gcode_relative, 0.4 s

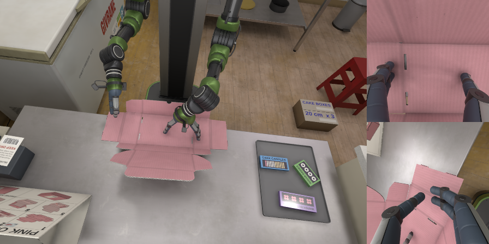R 506 -226 852, 51 -2 -86, -79 -40 -45, 10, tips 0 -14 145, 12 13 147, -12 13 147. L 541 69 797, 18 1 -98, -4 -100 -2, 126, tips 0 76 145, 12 -74 147, -12 -75 146. Base. Camera 984 46 1624, -52 2 -85, -9 99 8

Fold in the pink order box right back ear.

T1 G91 G1 X83.7 Y0.3 Z2.2 A13.1 B-1.5 C3.2 S10.5
T2 G91 G1 X0.4 Y-0.2 Z-0.2 A0.0 B0.0 C0.0 S118.0
T2 M100 (thumb) 0.0 -1.1 -0.8
T2 M100 (middle) 0.0 0.0 1.0
